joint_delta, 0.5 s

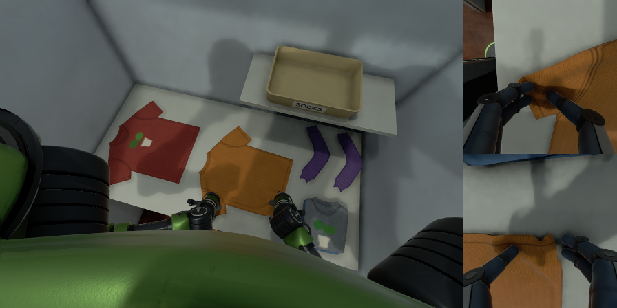R joints -41 -40 119 -34 -54 -121, 243 -146 18, 1 0 -100, -100 8 -1, 64, tips 0 -41 145, 12 40 146, -12 40 146. L joints -67 -40 120 -39 -65 -104, 195 110 20, 0 0 -100, 100 -7 0, 19, tips 0 18 145, 12 -17 146, -12 -18 146. Torso joints 689. Base. Camera 88 11 891, 39 7 -92, 19 -98 0

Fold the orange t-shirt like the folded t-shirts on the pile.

R489493501494498515492t500503501i500495501m500495501 L500500500500500500501t500500500i500500500m500500500
